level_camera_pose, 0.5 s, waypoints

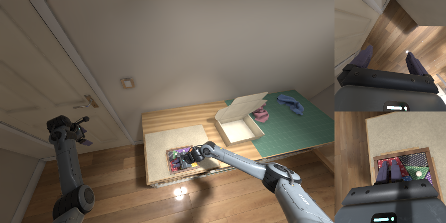R 53 845 166, -62 77 -12, -20 0 98, 13. L -521 679 295, 1 100 10, 63 7 -77, 94. Camera 899, 0 80 60, 100 0 0
R513711292438577488480500598013 L370670324501600510563507423094

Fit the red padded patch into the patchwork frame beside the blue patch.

R513711292438577488480500598023
